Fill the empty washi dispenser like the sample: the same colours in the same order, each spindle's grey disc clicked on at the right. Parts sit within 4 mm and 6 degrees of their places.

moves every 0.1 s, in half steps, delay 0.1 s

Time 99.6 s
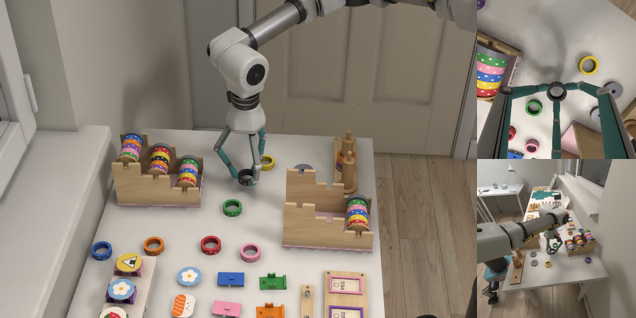C540 R502767559500600500599500487036t500476698i522513699m479513699e565678618

R613418523
R627428524
R632432525
R632434525
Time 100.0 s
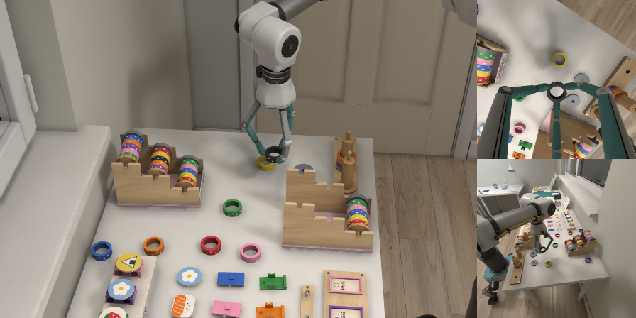C540 R519754562499600500599501487036t500476698i522513699m479513699e577670627

R631434527
R631434527
R632436525
R632446525
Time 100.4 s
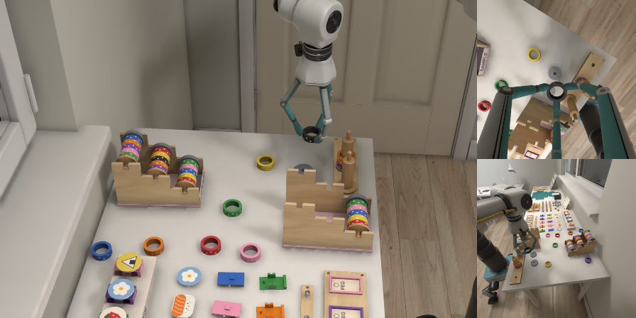C540 R540744567499600500599501487036t500476698i522513699m479513699e593664636

R626464523
R591504516
R552542507
R519558502
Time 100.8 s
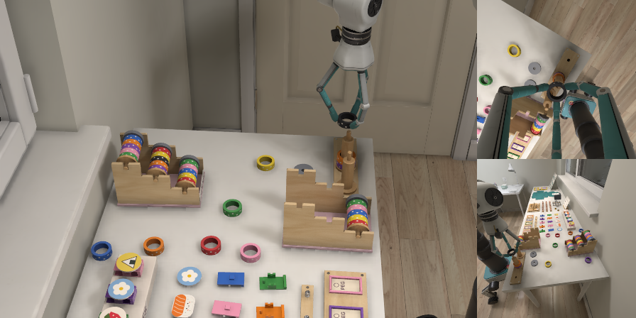C540 R558740571499600500599501487036t500476698i522513699m479513699e611657641

R504550498
hold
hold
R501502498
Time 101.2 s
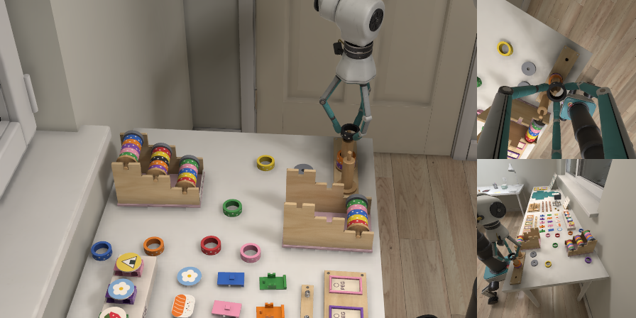C540 R560747571500600500599500487036t500476698i522513699m479513699e612658641

hold
hold
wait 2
R500510497
R496524495
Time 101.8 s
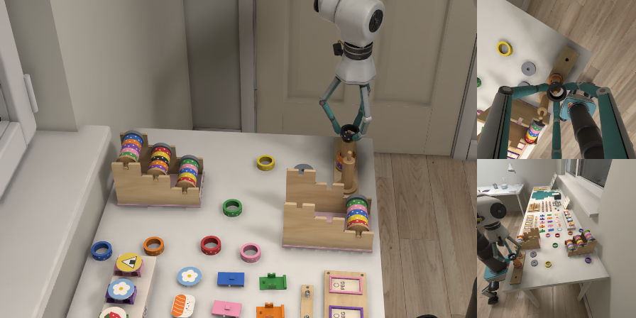C540 R560748571500600500599500487036t500476698i522513699m479513699e612658641

R496548495
R498564496
R501564498
R503550500
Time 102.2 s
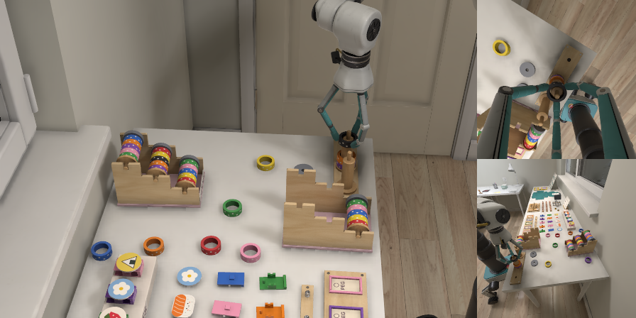C540 R559754570500600499599500487036t500476698i522513699m479513699e609659640

R503528500
R502512497t500517495i475484490m525486490
hold
hold
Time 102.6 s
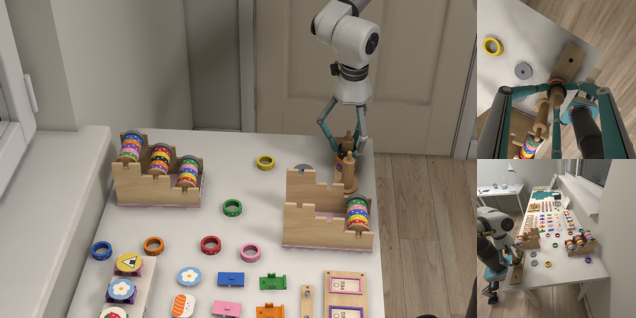C540 R559761571500600499599500487036t500476698i522513699m479513699e607661640

hold
R503500500t500513497i481489494m519489494
R501504498t500505499i493496498m506496498
Rt500499500i501500500m499500500
Rt500499500i501501500m499501500
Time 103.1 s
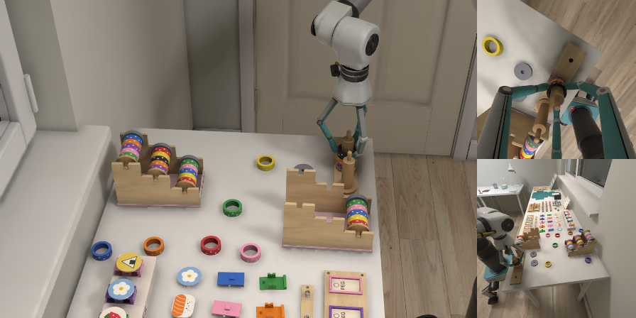C540 R559761571500600500599500487037t500475698i522513699m479513699e607661640

Rt500498500i502501500m499501500
R502492497t500498500m499501500
R502478497t500494500i505503500m495503500
R498458499t500489500i509505500m490506500
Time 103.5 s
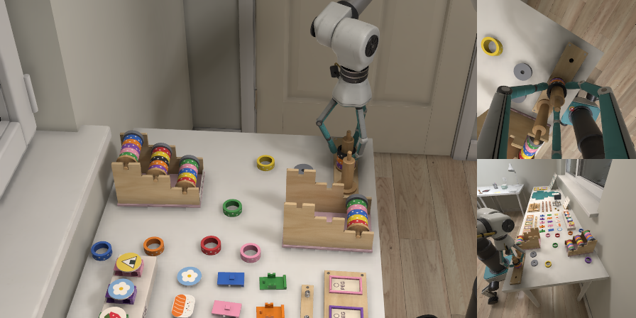C540 R559762571500600500599500487042t500473699i524514699m477514699e607661640

R480434503i509505500
R455420506t500494500
R423438509t500497501m497501501
R397470512
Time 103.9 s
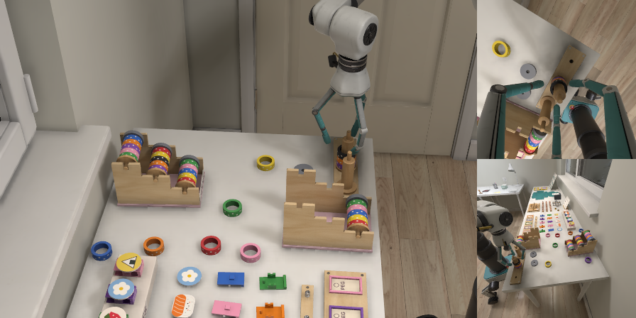C540 R556753571500600500599500487063t500462699i533519699m467520699e608660640

R383508514
R379530516e427530477
R381544517e427528474
R382550516e426524471
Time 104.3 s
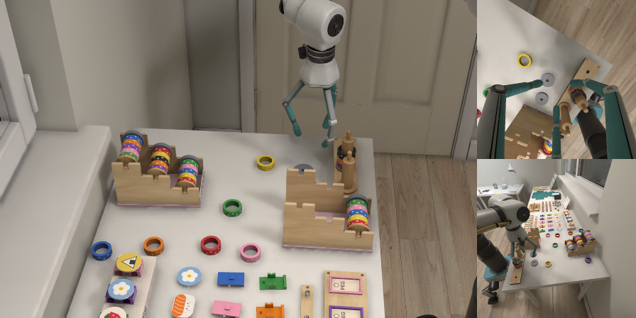C540 R539752574501600499599499487066t500460700i534519699m465520700e598664637

R385556515e429530468
R393558514e433532466
R419560511
R447558507
